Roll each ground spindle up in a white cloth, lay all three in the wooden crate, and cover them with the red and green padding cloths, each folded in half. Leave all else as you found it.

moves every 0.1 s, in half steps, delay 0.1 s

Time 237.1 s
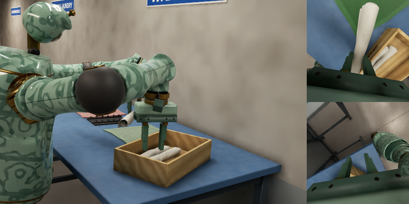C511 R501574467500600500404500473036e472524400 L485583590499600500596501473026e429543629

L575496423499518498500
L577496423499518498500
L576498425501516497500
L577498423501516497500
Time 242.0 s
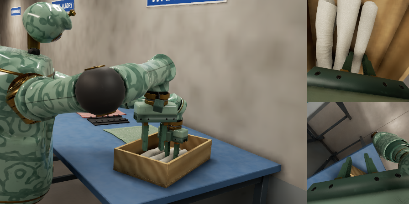C511 R501574467500600501404500473036e472524400 L521617556500600500583500444026e453560582

L497504499
L500504500
L498496501
L498494501
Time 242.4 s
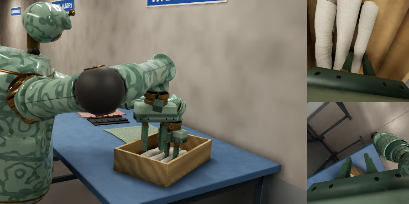C511 R500574467500600501404500473036e472524400 L521618556501600500583500444026e453561582

hold
hold
hold
hold
L499498498500500500510
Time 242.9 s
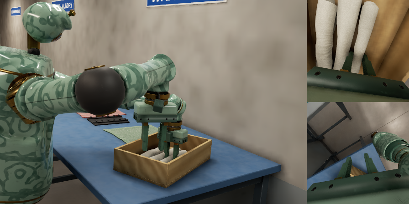C511 R501574467500600501404500473036e472524400 L521617556500600500583500444026e453561583

L499502498500500500507
hold
L498502501
hold
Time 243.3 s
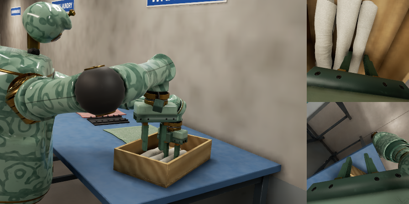C511 R500574467500600501404500473036e472524400 L521618556500600500583500444034e453561582

hold
hold
hold
L500480500
L498456501
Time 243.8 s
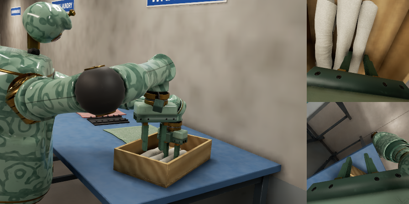C511 R500574467500600501404500473036e472524400 L520618556500600500583500444034e453560583

L498432501
L498420505
L497420520
L496424536
